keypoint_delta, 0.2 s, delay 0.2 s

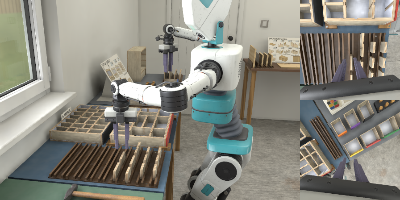R 117 427 1895, 0 100 0, 73 0 68, 30. L -119 588 1148, 0 100 0, 100 0 -2, 30. Base. Camera 666, 0 32 95, 100 0 0

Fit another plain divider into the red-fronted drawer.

L501510479501500492502500506 B500500500
